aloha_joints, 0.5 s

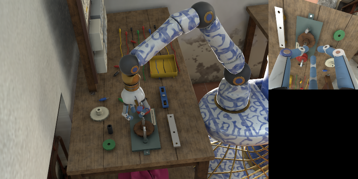R joints 15 25 35 91 -15 69 46, 525 84 137, 1 0 -100, 92 -40 1, 28, tips 0 -24 145, 19 11 145, -18 10 145. Torso joints 400. Base. Camera 605 931 1037, -8 -74 -67, -98 18 -8
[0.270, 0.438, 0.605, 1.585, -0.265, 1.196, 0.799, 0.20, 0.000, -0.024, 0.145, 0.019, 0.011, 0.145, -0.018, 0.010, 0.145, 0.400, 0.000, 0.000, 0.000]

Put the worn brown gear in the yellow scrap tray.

[0.263, 0.399, 0.540, 1.817, -0.241, 0.990, 1.009, 0.25, 0.000, -0.026, 0.147, 0.022, 0.013, 0.146, -0.023, 0.013, 0.147, 0.400, 0.000, 0.000, 0.000]
